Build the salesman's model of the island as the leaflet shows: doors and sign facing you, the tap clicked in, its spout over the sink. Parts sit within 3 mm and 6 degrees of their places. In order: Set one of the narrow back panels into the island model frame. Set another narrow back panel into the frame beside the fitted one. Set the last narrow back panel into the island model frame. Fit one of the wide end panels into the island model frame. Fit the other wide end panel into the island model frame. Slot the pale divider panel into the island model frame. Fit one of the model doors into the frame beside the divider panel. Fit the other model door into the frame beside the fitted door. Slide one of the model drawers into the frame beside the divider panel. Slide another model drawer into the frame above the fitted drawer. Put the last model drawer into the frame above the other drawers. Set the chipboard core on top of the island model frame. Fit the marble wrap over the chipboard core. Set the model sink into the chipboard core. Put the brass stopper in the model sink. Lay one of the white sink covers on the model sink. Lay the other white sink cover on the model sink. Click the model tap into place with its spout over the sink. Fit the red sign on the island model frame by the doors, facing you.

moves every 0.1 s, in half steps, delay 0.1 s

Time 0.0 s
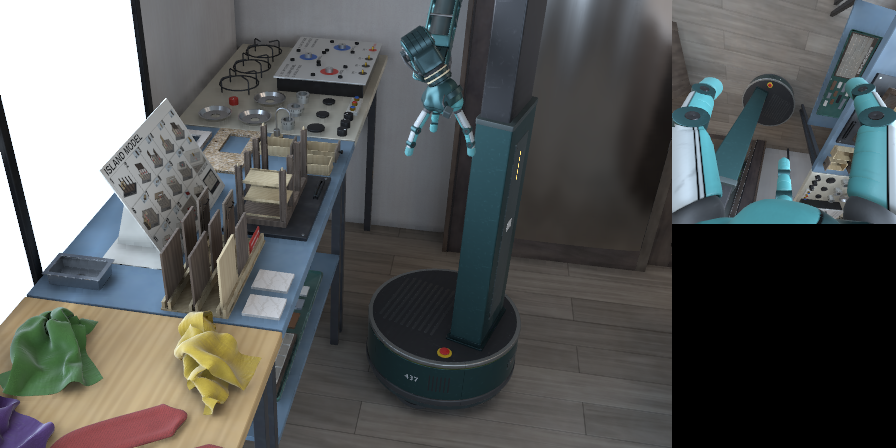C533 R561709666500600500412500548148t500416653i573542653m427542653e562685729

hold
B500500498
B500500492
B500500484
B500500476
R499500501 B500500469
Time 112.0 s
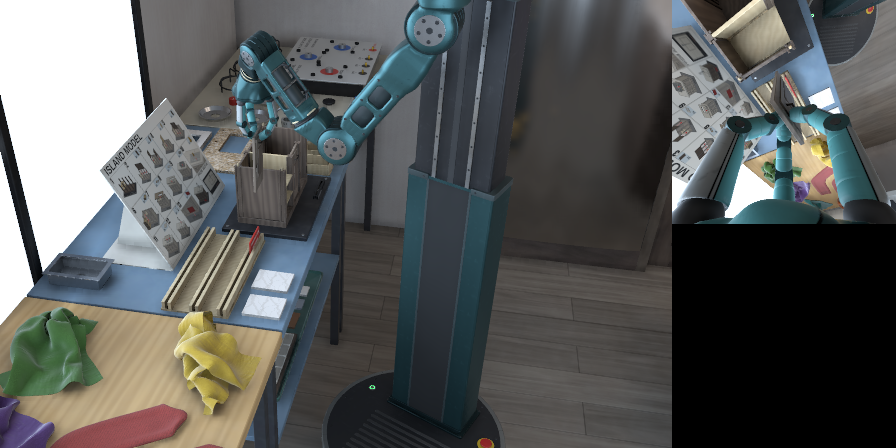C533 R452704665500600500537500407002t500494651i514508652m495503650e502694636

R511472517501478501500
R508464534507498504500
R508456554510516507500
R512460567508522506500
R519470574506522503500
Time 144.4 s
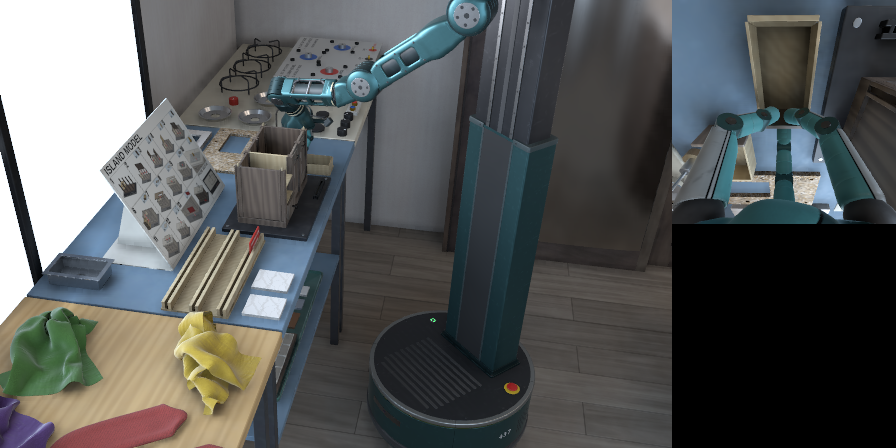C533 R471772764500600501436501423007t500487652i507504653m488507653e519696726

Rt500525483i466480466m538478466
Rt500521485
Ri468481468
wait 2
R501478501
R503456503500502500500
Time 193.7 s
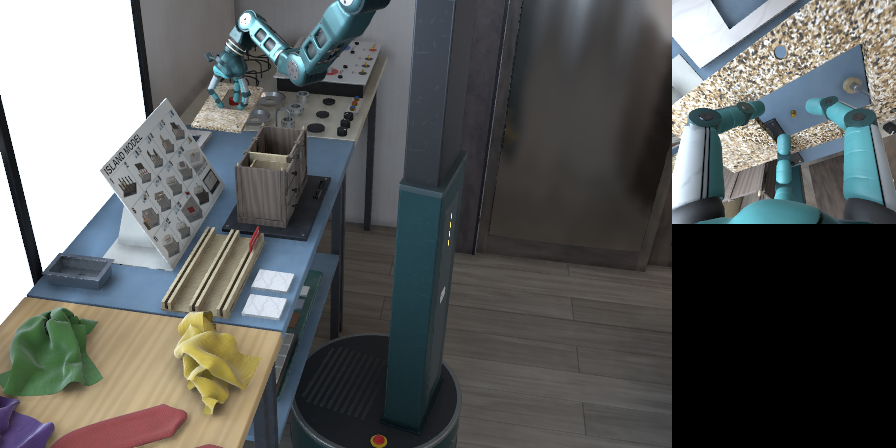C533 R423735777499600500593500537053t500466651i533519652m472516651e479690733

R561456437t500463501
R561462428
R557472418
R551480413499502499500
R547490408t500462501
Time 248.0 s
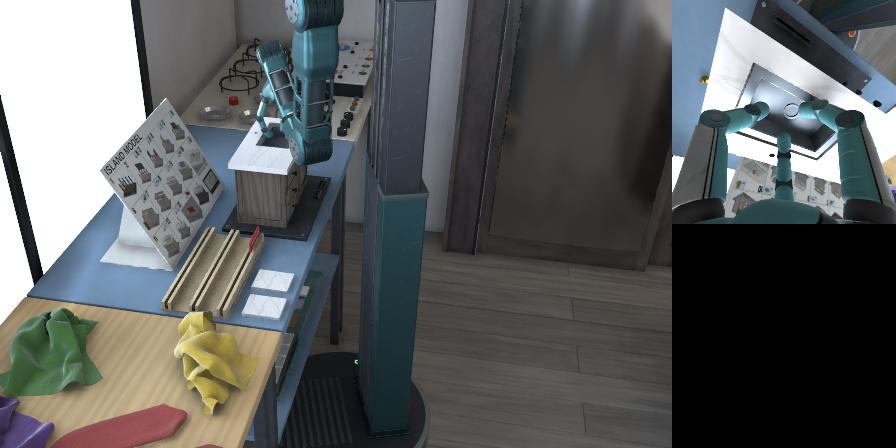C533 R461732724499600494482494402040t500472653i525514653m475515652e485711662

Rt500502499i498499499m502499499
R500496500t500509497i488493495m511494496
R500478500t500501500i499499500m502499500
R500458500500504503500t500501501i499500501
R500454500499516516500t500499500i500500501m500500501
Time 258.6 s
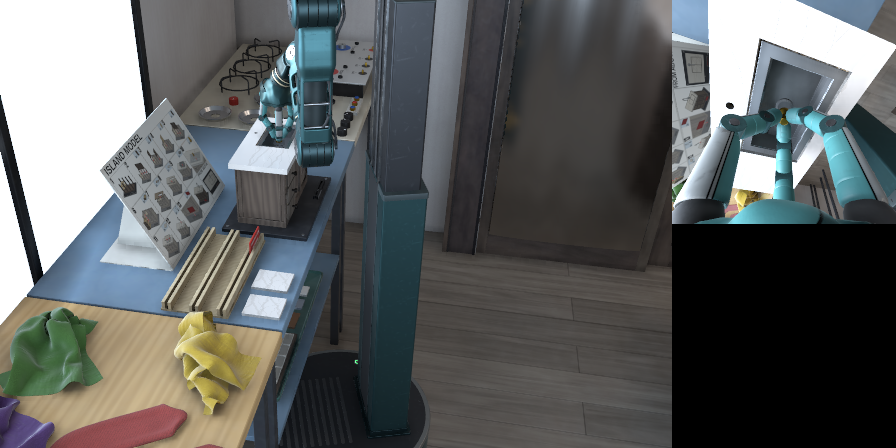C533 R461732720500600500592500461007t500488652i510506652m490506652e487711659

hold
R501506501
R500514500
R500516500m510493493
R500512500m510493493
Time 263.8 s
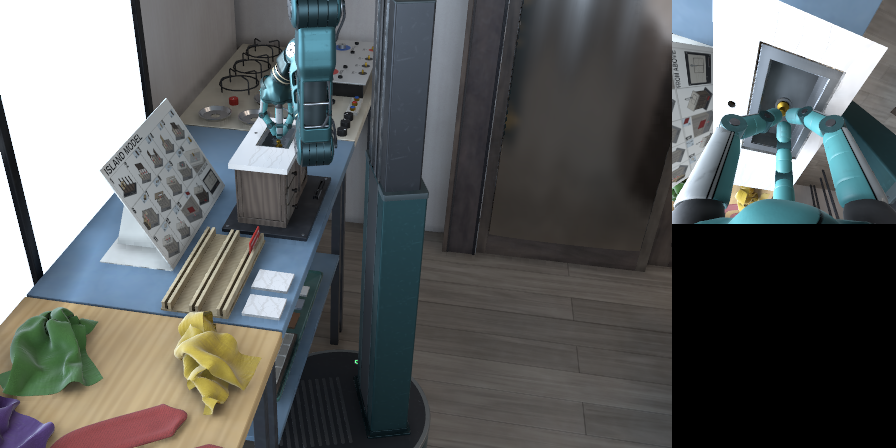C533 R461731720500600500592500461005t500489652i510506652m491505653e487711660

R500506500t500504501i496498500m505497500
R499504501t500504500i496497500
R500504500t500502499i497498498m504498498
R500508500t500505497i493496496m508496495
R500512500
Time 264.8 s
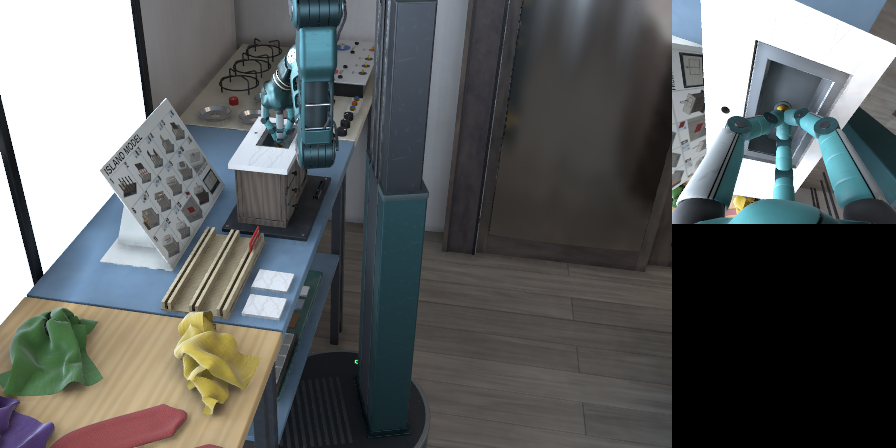C533 R461734720499600501592501462000t500493652i507504653m494503653e487711657

R499500499t500497499i501501498m499501498
R499496499t500492500i507504499m493504499
R499492499t500492501i507504500m492504500
R500482500t500494501
R500476500
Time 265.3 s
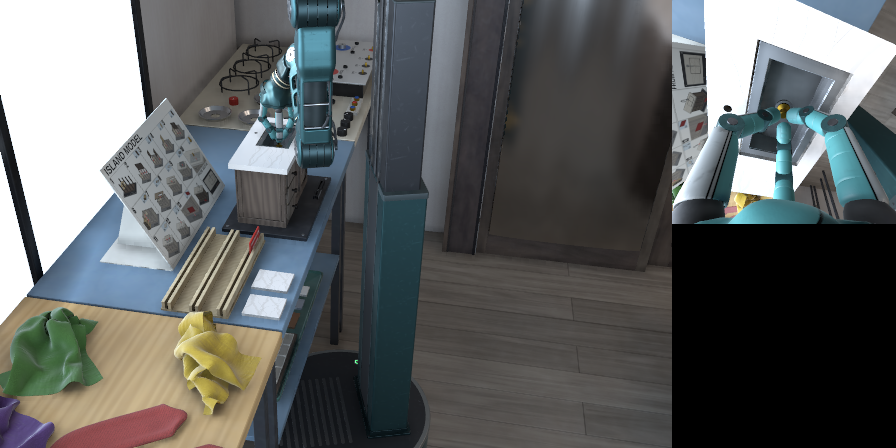C533 R461733720500600500592500461012t500485653i512507652m488507652e487711658

R500472500
R500472500
R500482500
hold
hold
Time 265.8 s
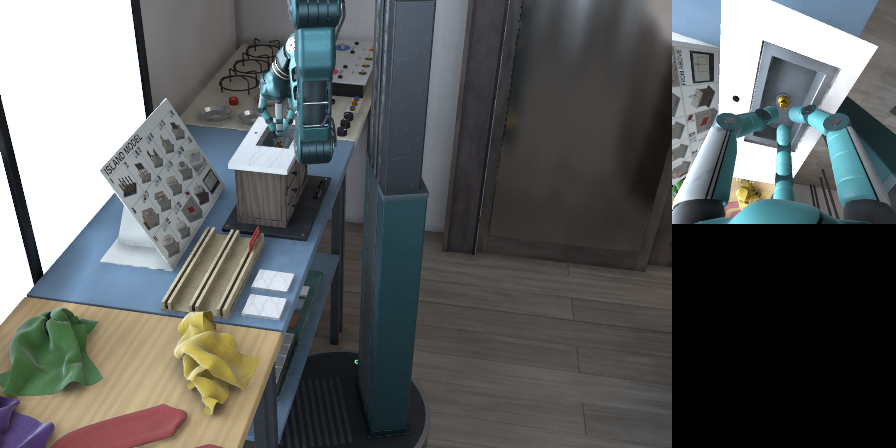C533 R461727720500600500592500461016t500484653i514508652m486508653e486711662

R500500500
R497498497500498500500t500501500
R482496482499490499500
R465492462497482497500
R448486442497474494500
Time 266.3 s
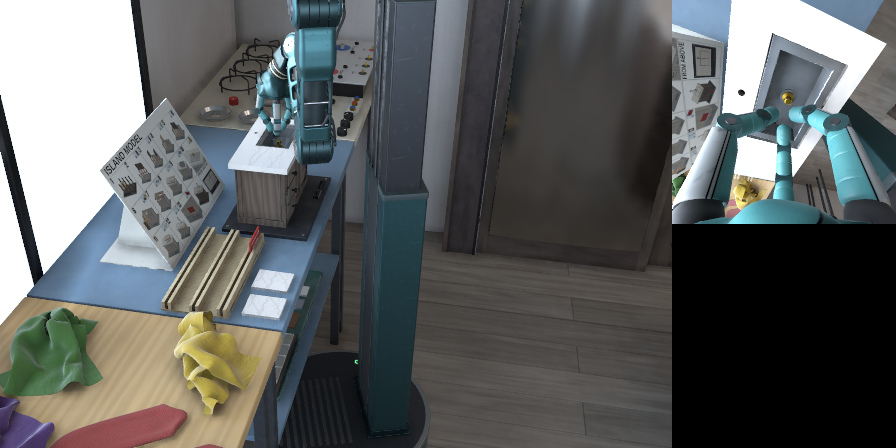C533 R458726717501600500594499466015t500484653i514508652m486508653e486711662

R434482428497470494500
R427482420496472496500
R428484419494480497500
R435490418493480496500
R444498415493476496500
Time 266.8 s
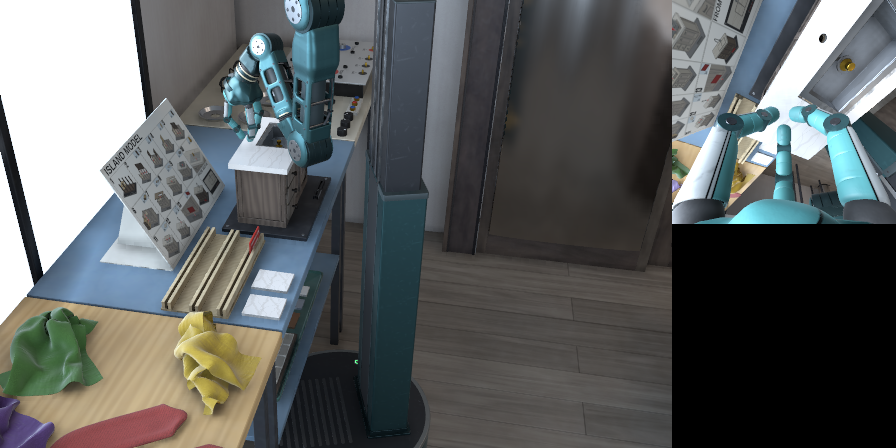C533 R441722697506600497599494489015t500485653i514508652m486508653e484711661

R457506422494470497500
R471510433496466499500
R480514443497464497500
R485518448497462497500
R488526433494462497500
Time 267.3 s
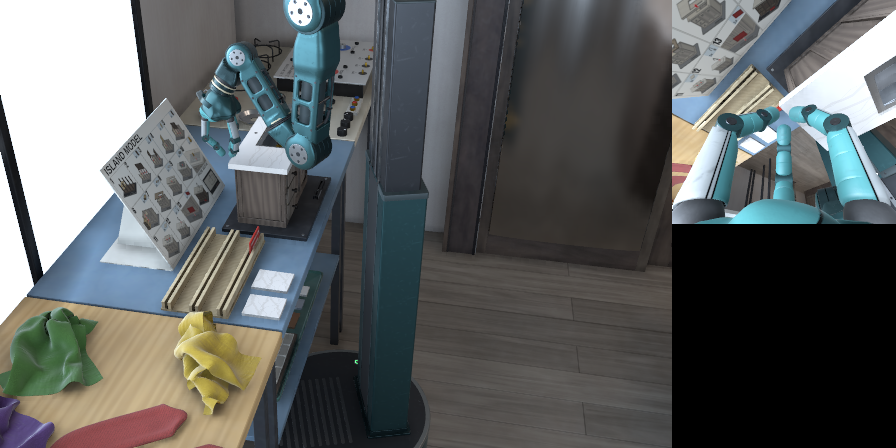C533 R432724678511599497597489520015t500485653i514508652m486508653e483711660

R486536415494464497500
R486542404494464494500
R486544401494464494500
R488544400494464494500
R488544402496464496500
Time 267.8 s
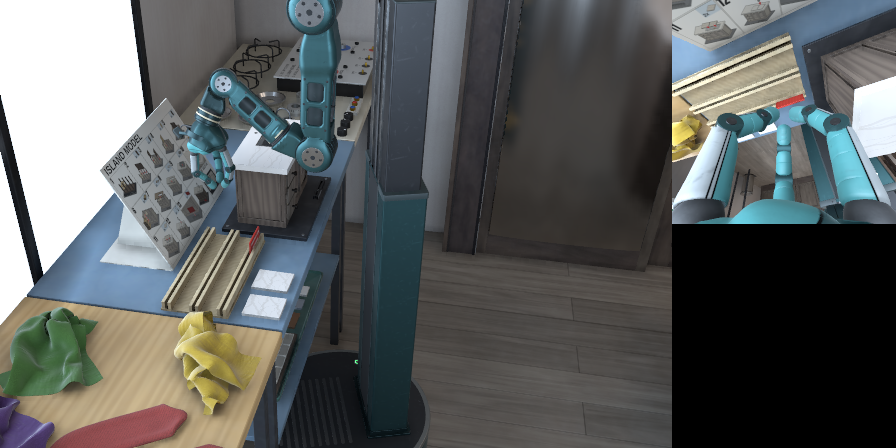C533 R428735654517598499584486553015t500485653i514508652m486508653e488711657

R486544401494464497500
R486544401493464496500
R485546400494464494500
R485546400494464494500
R485544400493464496500
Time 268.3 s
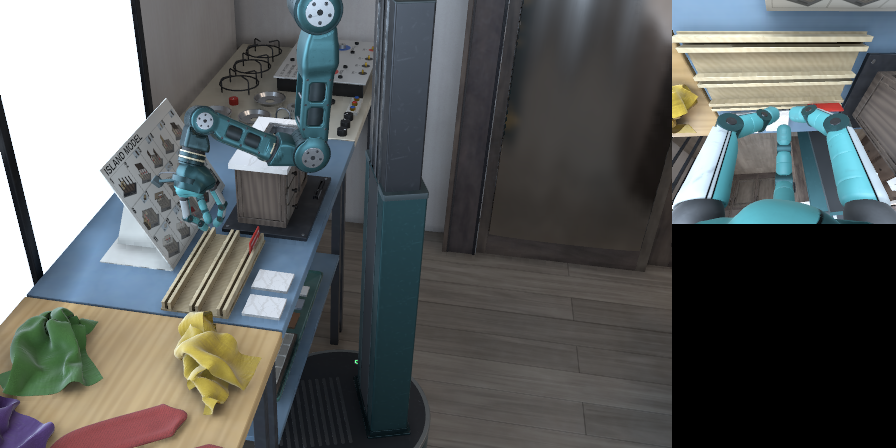C533 R426747627523597502560484578015t500485653i514508652m486508653e484711656

R485542400493464496500
R486542401493466496500
R486540407494468494500
R488532425496474496500
R490522448496482499500
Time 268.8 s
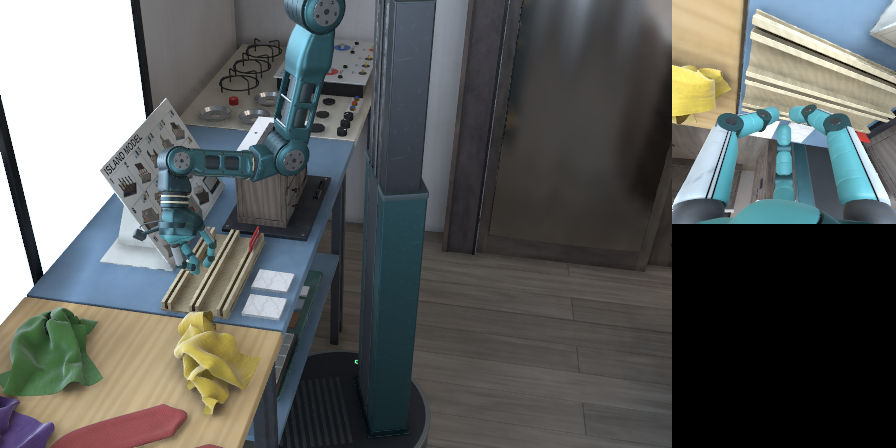C533 R423758601527596507531485594015t500485653i514508652m486508653e471709648

R496512473497490500500
hold
hold
hold
hold
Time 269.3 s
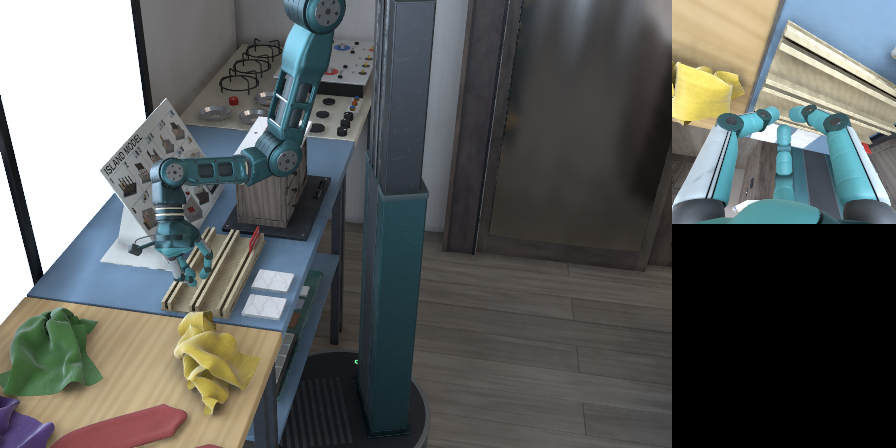C533 R422760596527596507525486596015t500485653i514508652m486508653e466707644

hold
R497500500
R497500500
hold
hold
B500500495
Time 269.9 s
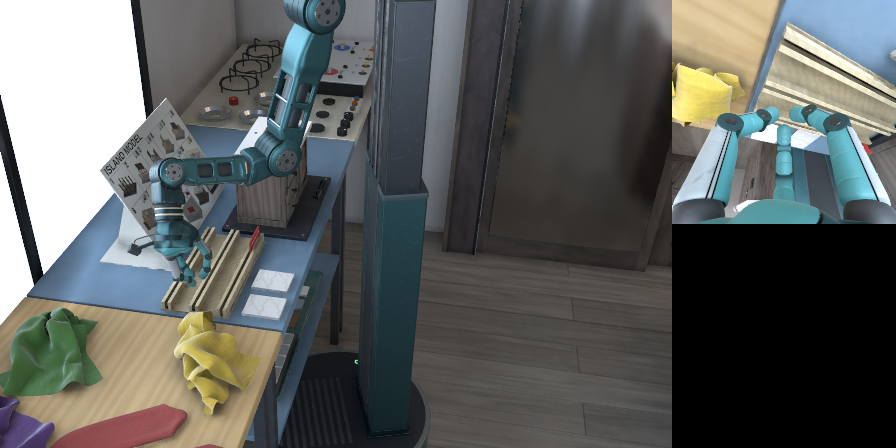C533 R422760596527596507525486596015t500485653i514508652m486508653e466707644

B500500481
B500500462
R499500501 B500500450
R499500504 B500500449
B500500460
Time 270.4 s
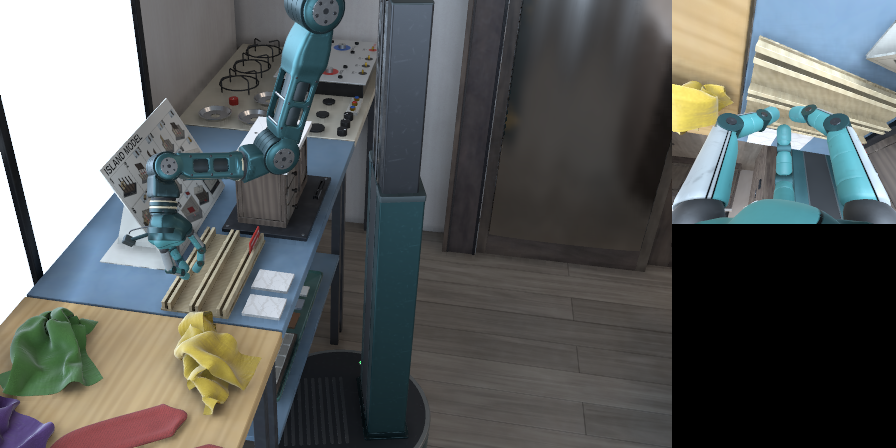C533 R416760604527596505534486593015t500485653i514508652m486508653e465707648

B500500477
B497500491
R501500496 B489500493
B478500485
R506498500499500501500 B466501474
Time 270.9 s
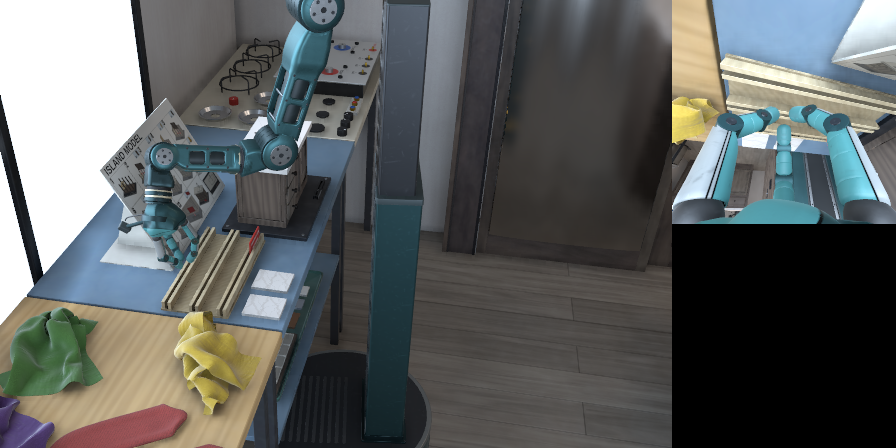C533 R412761613528596502542486590015t500485653i514508652m486508653e466707652

B456501465
R508496503 B449502460
B443502455
B438503452
B434503449
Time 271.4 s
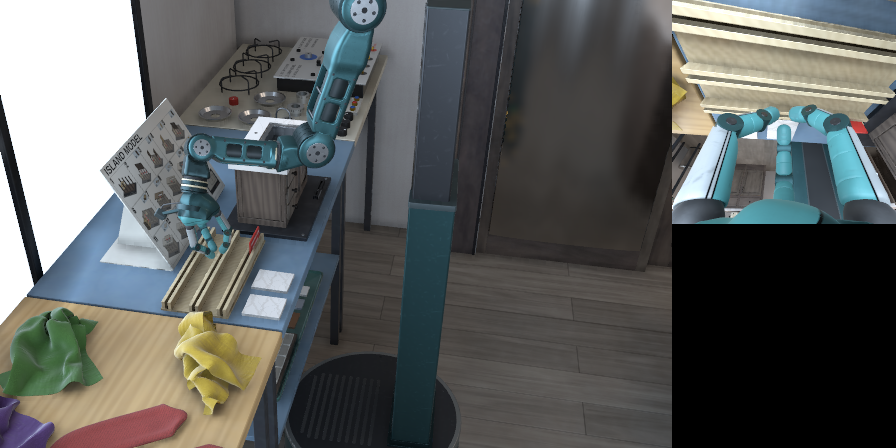C533 R432760624527596498554487583015t500485653i514508652m486508653e489707655

B433503449
B435503450
B439503452
B443503456
B450502462
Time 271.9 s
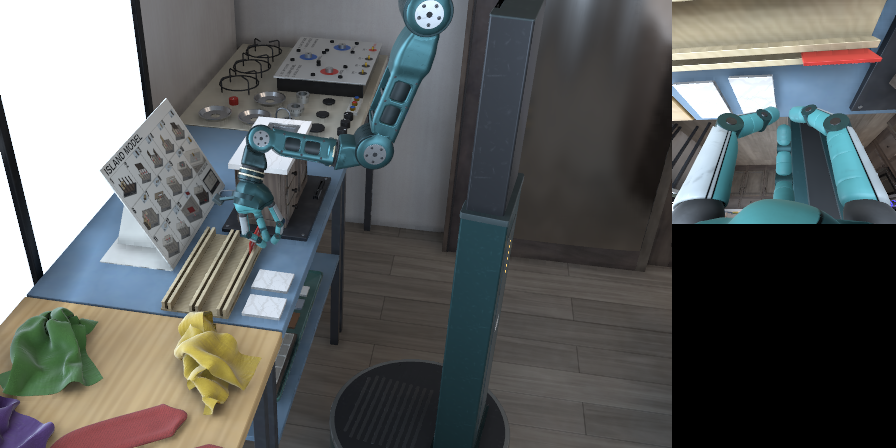C533 R462760635526596493569487571015t500485653i514508652m486508653e524707655

B458502469
B468501476
B479501485
R496502501 B490500493
hold
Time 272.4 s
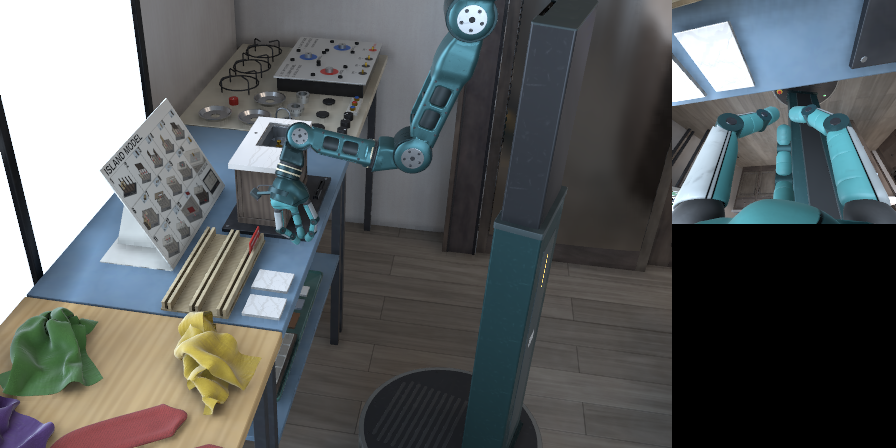C533 R480760638525596490576487563015t500485653i514508652m486508653e544708651

hold
hold
hold
hold
hold
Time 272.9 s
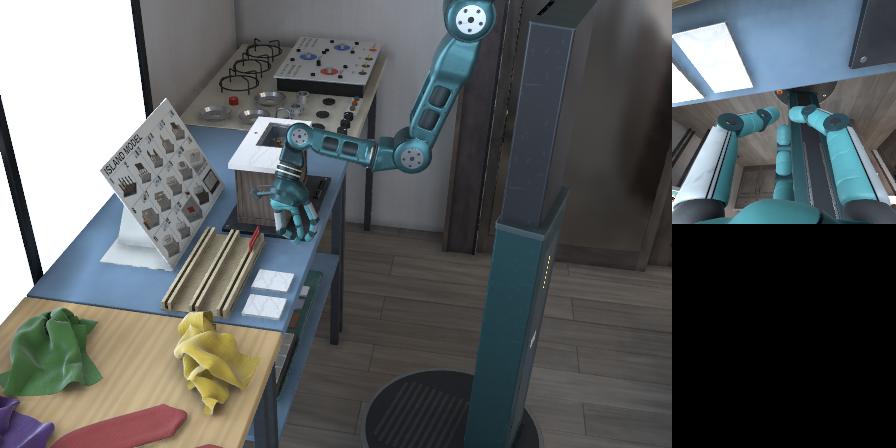C533 R480761639526596490576486563015t500485653i514508652m486508653e545707651

hold
hold
R485510479500494500500t500499500
R473518453500488500500t500493500i505503500m495503500
R461524432500484500500t500488500i510506500m490506500
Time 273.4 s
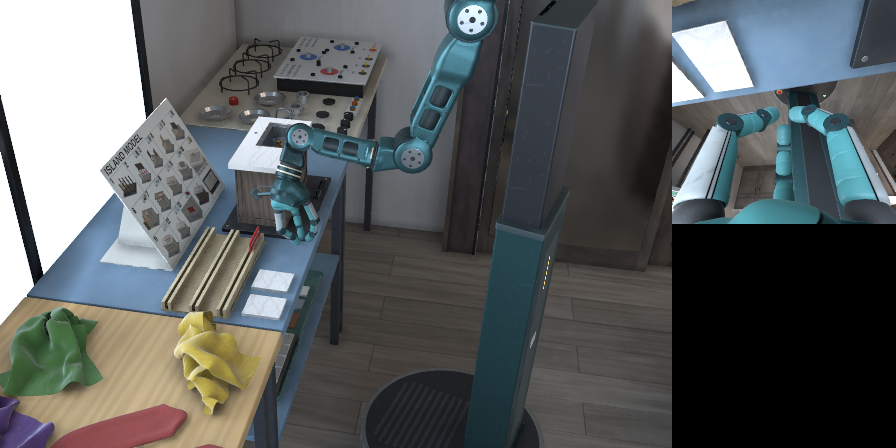C533 R479761637526596490575487564015t500484653i514508652m486508653e544707651

R454528422500480500500t500484500i514508500m486508500
R459526431500482500500t500483500i516509500m484509500
R471518450499488501500t500482500i517510500m484509500
R485508476t500482500i517510500m483510500
Rt500482500i517510500m483510500
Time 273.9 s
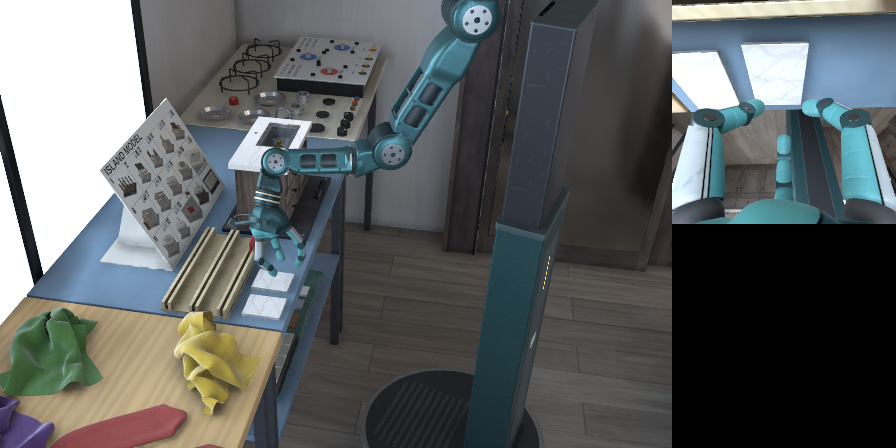C533 R469768620527596495564486575057t500462653i532518652m468518653e530701645

hold
hold
hold
hold
hold
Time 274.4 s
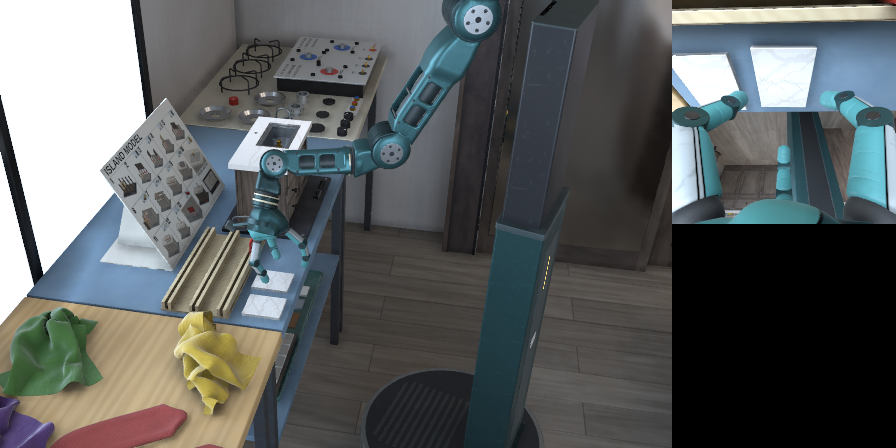C533 R469768619527596494564487575095t500444653i548528653m452528653e529701644

hold
hold
R500518500
R500538500
R500542500
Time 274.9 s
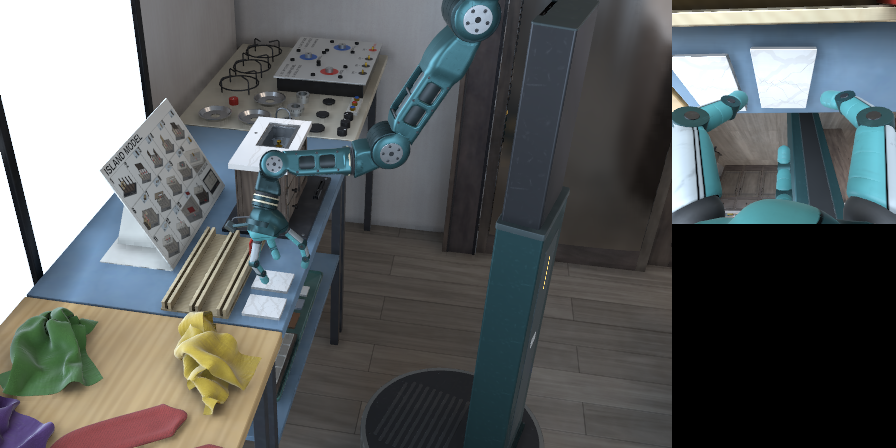C533 R469771619527596494564487575095t500444653i548528652m451528653e528701644

R500534500500500500500
R500520500
hold
Rt500499500
Rt500502500i497498501m502499500
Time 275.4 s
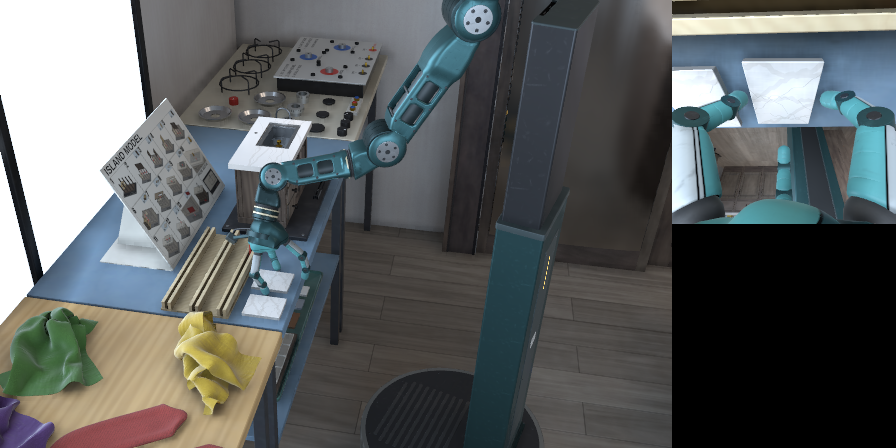C533 R469776619527596494564486575095t500444653i548528652m451528653e527700644

Rt500508500i492496501m507496500
Rt500512500i489494501m510494500
Rt500511500i490494500m510494500
Rt500512500i490494500m510494500
Rt500499500i501500500m511494500
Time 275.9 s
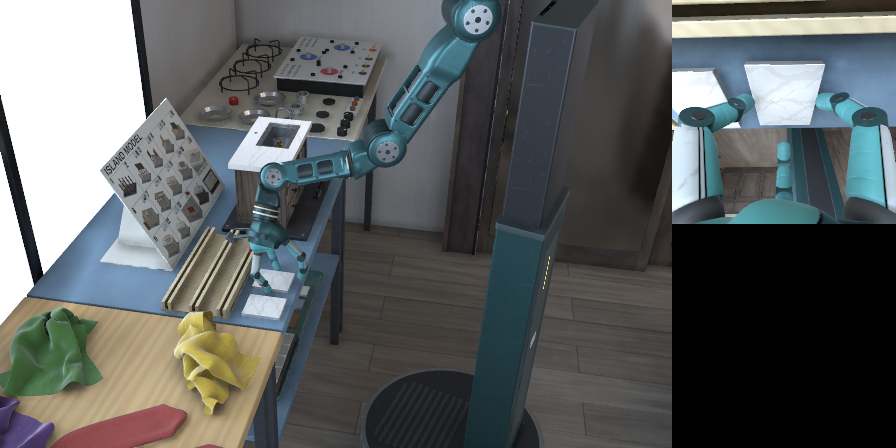C533 R468776619526596495564486575079t500453653i543525653m460523653e527700644

Rm511494499
Rt500497499m511494500
Rm511494500
Rt500512498i487492498m510494496
Rt500524495i473484493m519489489
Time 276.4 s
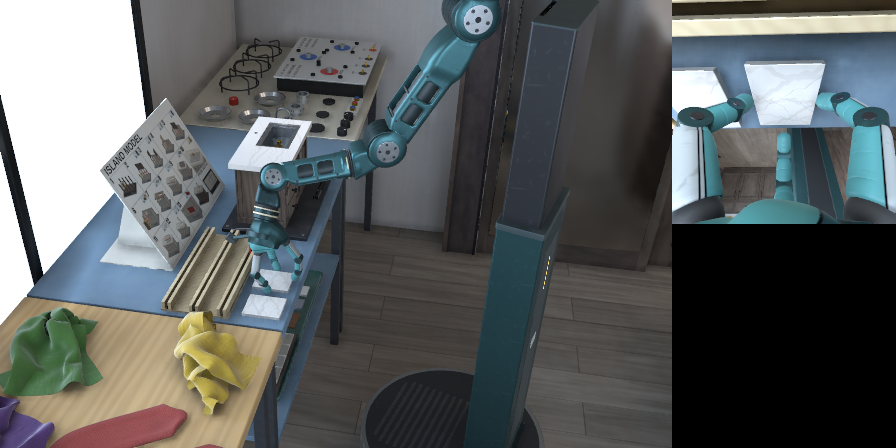C533 R468776619527596495564486575069t500451653i544525653m475514653e527700644

Rt500531491i463479487m525486482
Rt500524493i470483490m514492491
Rt500523493i471483490m507496497
Rt500524493i470483490m500500503
Rt500525493i469482489m501499502
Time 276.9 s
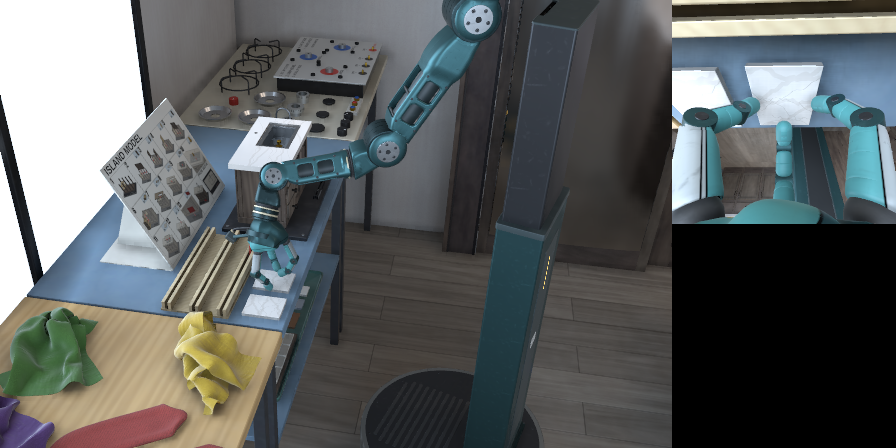C533 R468776619526596494564487575042t500459652i539522652m498501640e527700644

Rt500526492i468481488m502499500
R504504501i467481487m503498498
R503490506t500527490i466480486m503498497
R503472514
R500450528
R500438542
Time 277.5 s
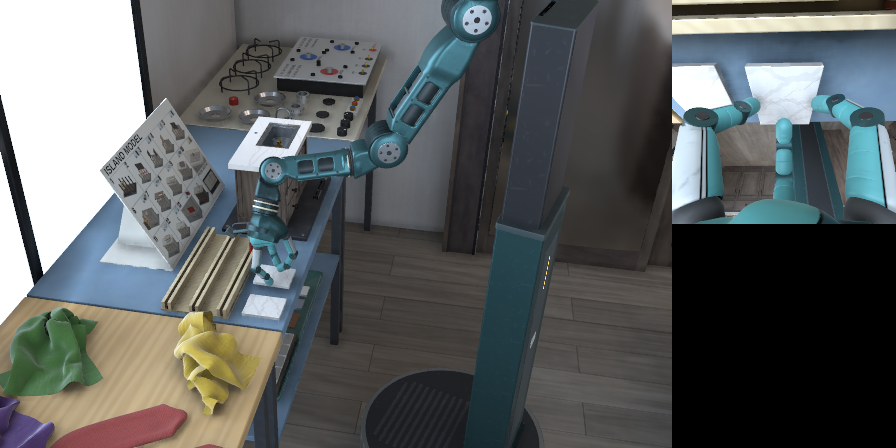C533 R468770622527596494564487575041t500460652i539522652m502499638e529701646

R497426557
R497420565
R495418566
R495416566
R495414566
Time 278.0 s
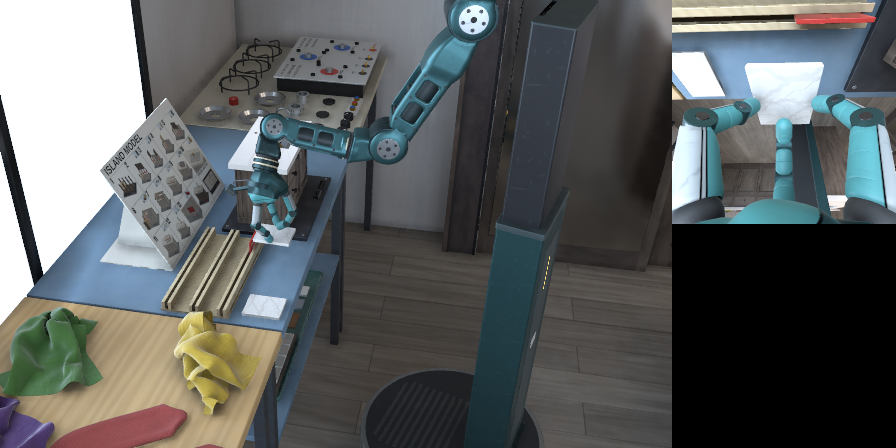C533 R467751637526596494565487575041t500460652i539522652m502499638e530701651

R495414566501498499500
R495416566
R497418568
R495424572500502500500
R495434578500506500500
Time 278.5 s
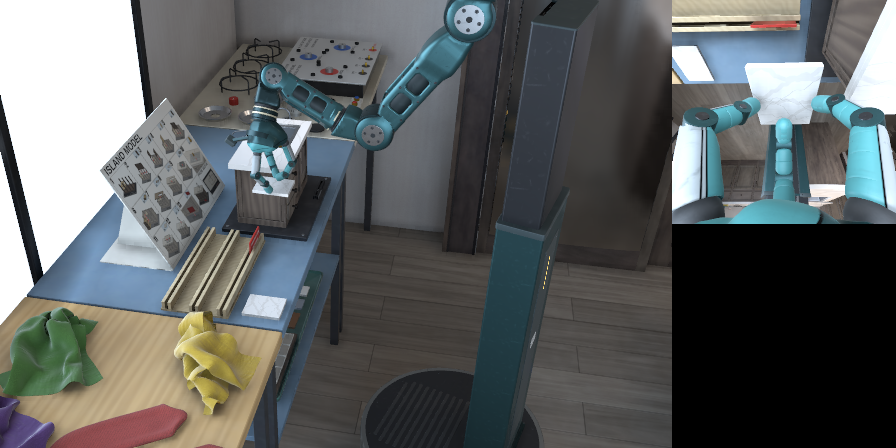C533 R466728656526596494564487576041t500460652i539522652m502499638e523697659

R497452585501516499500
R497470590501524499500
R495488598
R492502603500502500500
R494512605500490500500
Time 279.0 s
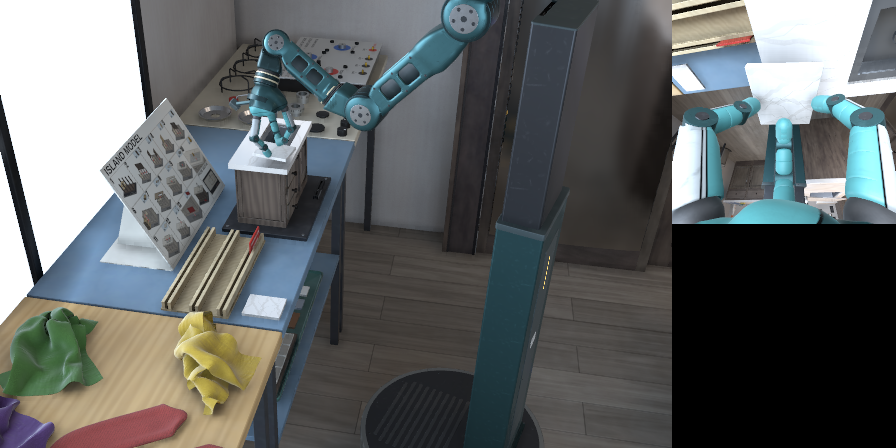C533 R465719683526596491573487567041t500460652i539522652m502499638e517689674

R494516605501482501500
R494516596501482501500
R494514585501486501500
R497510565501492501500
R498506544
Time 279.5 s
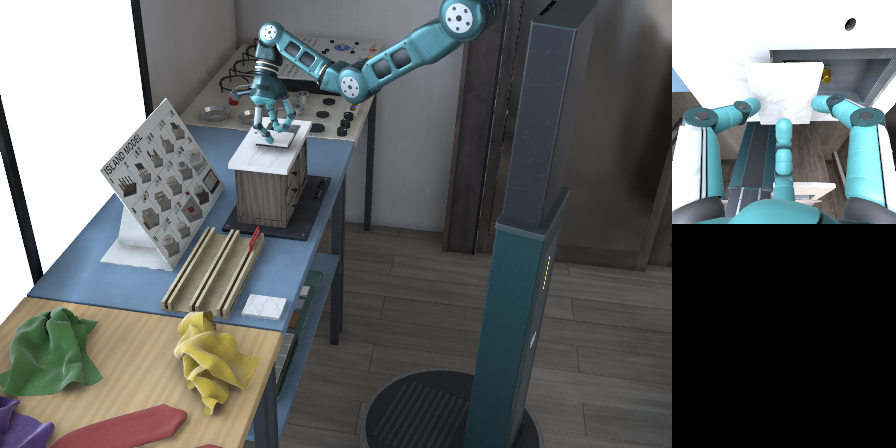C533 R463723706526596494564487576041t500460652i539522652m502499638e514680686

R498502521
hold
hold
R501500499
hold
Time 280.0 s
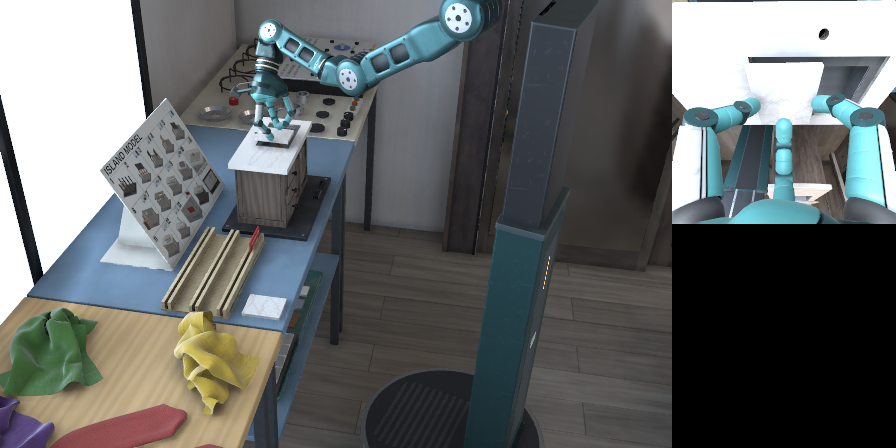C533 R463724710526596495564487576041t500460652i539522652m502499638e513676689

hold
hold
hold
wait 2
R499504499500500497500
R499510499500500494500
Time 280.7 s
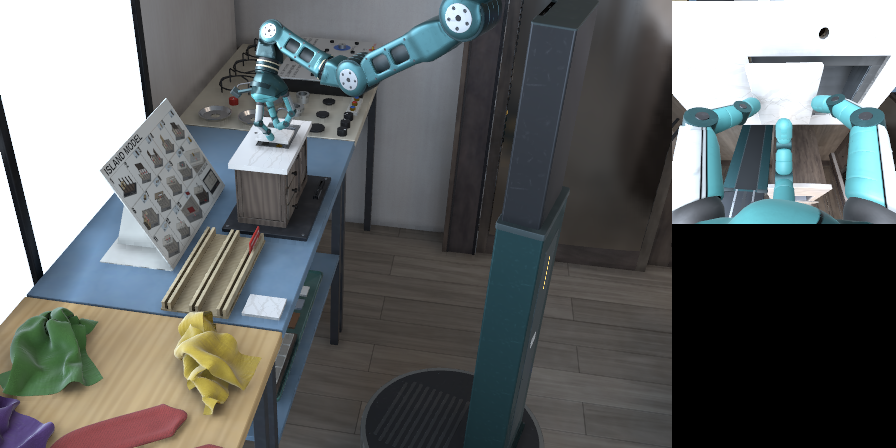C533 R463724710526596495564487576041t500460652i539522652m502499638e513677689

R499512499
R499512499
R500512500
R500510500
R500506500
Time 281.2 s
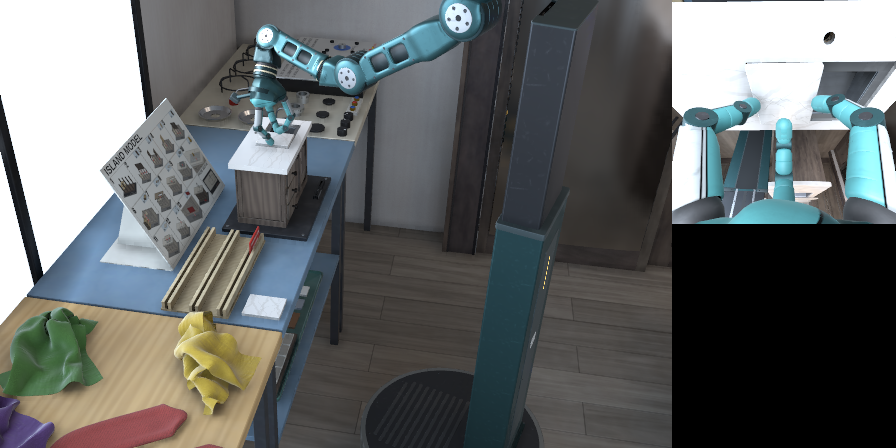C533 R463727710528596495563485576041t500460652i539522652m502499638e512676689

hold
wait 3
R501500499
R501498499
hold
hold
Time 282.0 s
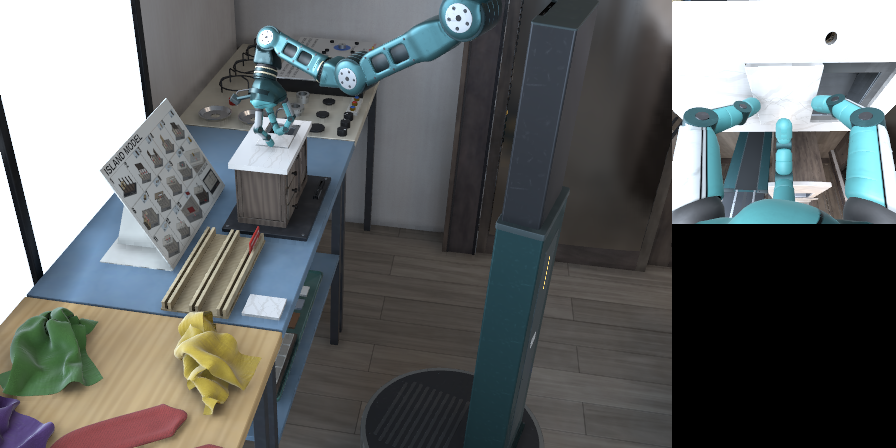C533 R463728710528596495563485576041t500460652i539522652m502499638e512676689

hold
Rt500524492i468482488m496502503
R500498500t500509498i483490496m479512511
Rt500491501i502501500m459524514
R500496500t500485501i509505501m455526511
R500494500t500483500i511507500
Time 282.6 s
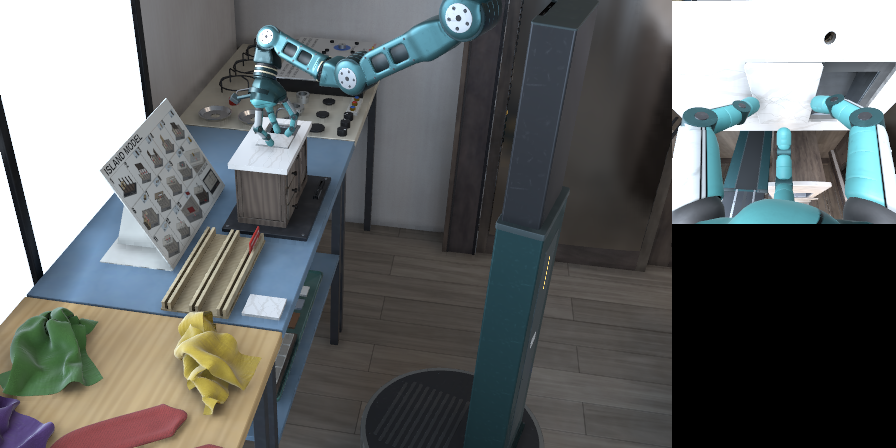C533 R463727710528596495563485576060t500457652i538522652m476514651e512676689

R500492500t500491500i509505500m484509500
Ri503502500
Rt500501500
hold
hold
R500488497t500499500i501500500m499501500
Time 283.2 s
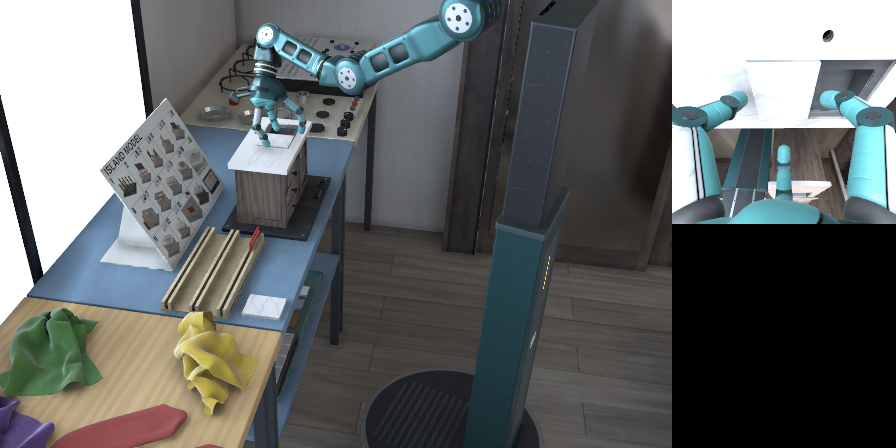C533 R463726710528596495563485576094t500444652i548528653m452527653e512676689

R501476493
R500474475500502500500
R502480451
R502488425500508500500
R502494405500516500500
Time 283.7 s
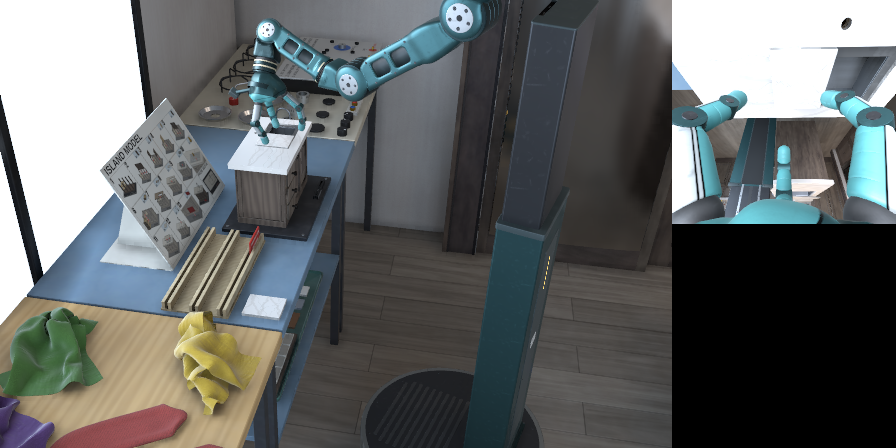C533 R463721702528596495564485575096t500444652i549528653m452528653e512678686

R503496401500512500500
R502498405
R500500409
R502502411499496499500
R500500409499492499500
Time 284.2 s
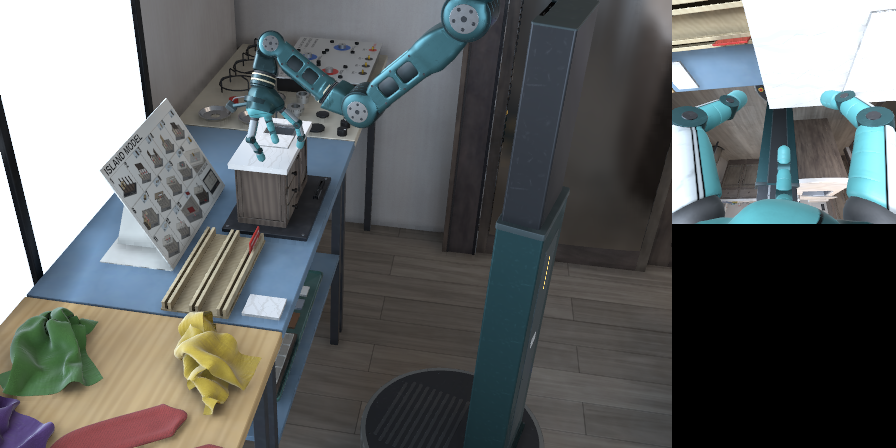C533 R464720676527596493569485571096t500444652i549528653m452528653e516689672

R502500408499490499500
R502502408499490501500
R500506409499492501500
R502514405
R503526401
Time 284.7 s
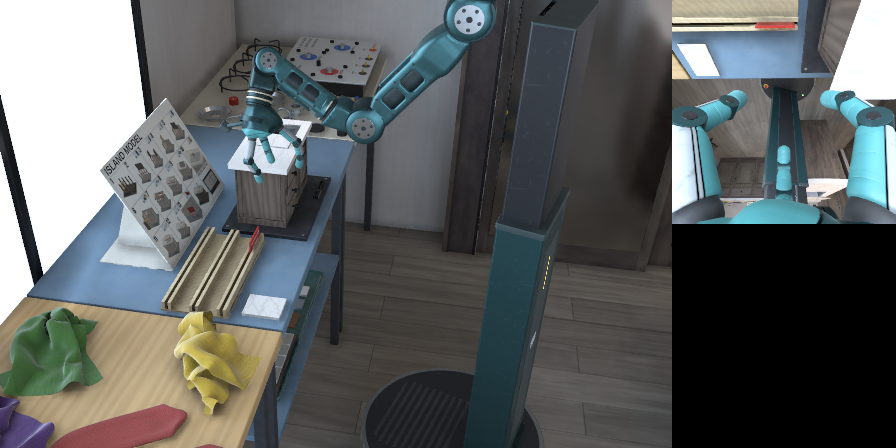C533 R464721651528596495563486576096t500444652i549528653m452528653e517693659

R500542404
R500554409
R502566417
R502574422
R502576425
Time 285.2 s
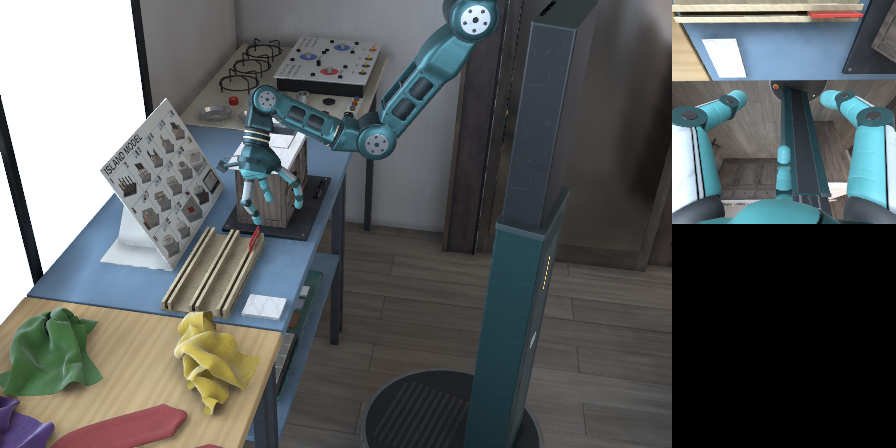C533 R465735626528596495563485576096t500444652i549528653m452528653e522697648

R502576425
R502578425
R500578426500500503500
R500576426
R499570431
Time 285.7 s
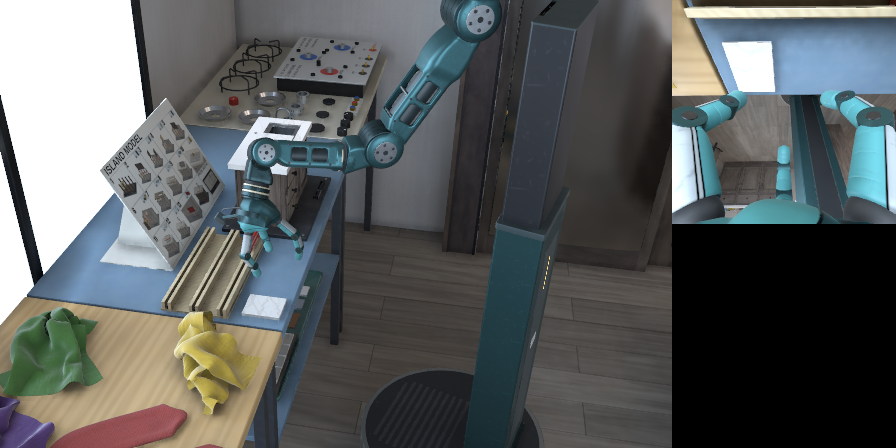C533 R466757606528596496563485576096t500444652i549528653m452528653e525698639

R499556445
R499538462
R501520482
hold
hold
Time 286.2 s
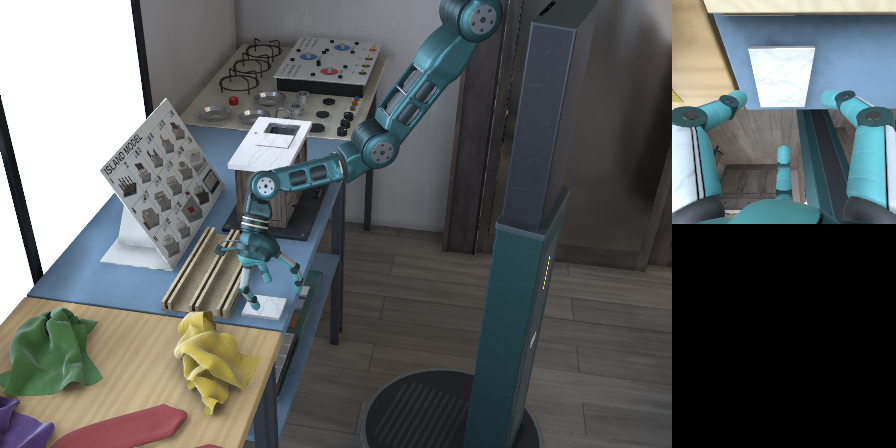C533 R466768595528596496563485576096t500444652i549528653m452528653e521694633

hold
hold
hold
hold
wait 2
R500518497
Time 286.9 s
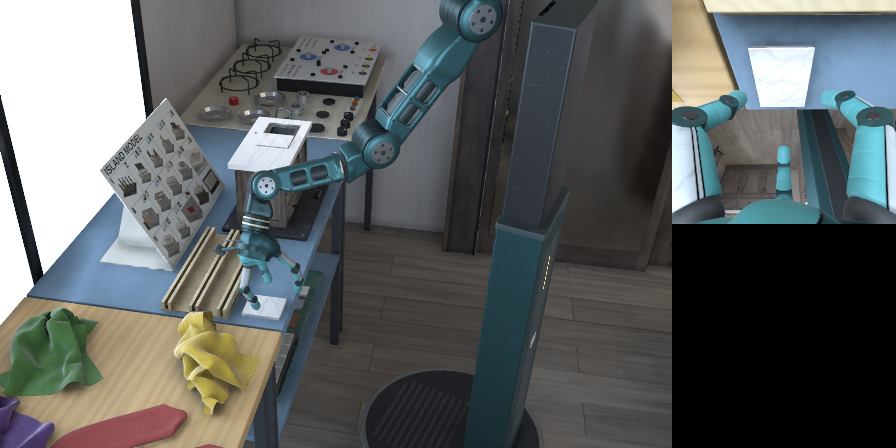C533 R466768595527596495563486576096t500444652i549528653m452528653e522695633

R499536496
R500540497
R499534499
R500522500
hold
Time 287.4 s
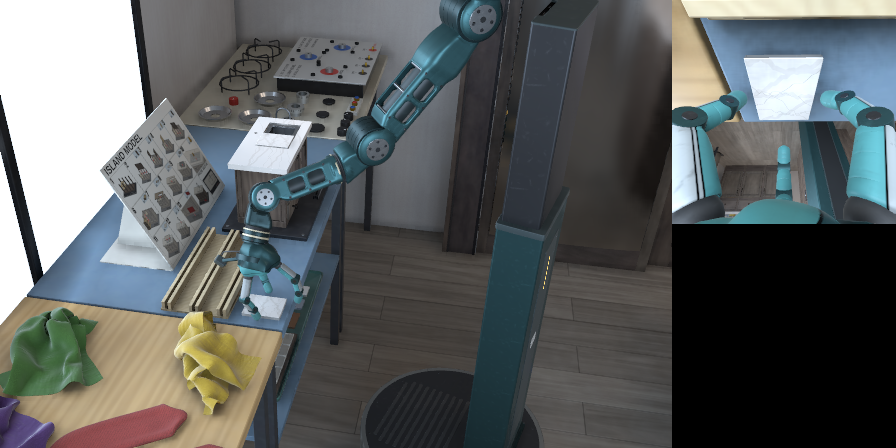C533 R466776594528596495563486576096t500444652i549528653m452528653e518692631

hold
Rt500503500i498499500m502499500
Rt500509500i493496500m507496500
Rt500512500i489494500m510494500
Rt500512500i489494500m510494500
